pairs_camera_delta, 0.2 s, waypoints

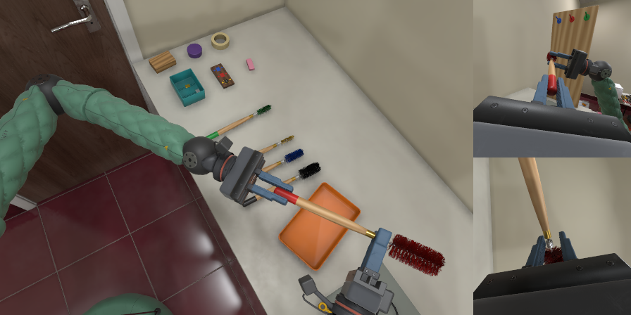R 257 143 521, 47 -85 24, -23 -37 -90, 28. L 96 74 589, 85 37 -36, -48 84 -26, 17. Camera 927, 4 -42 -91

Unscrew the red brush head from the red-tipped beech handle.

R: position x=+0 y=-1 z=+1 rotation rx=-12.7 ry=-5.6 rz=+5.9 grip=+1 | L: position x=+0 y=+1 z=+0 rotation rx=+20.8 ry=+9.6 rz=-8.8 grip=-17
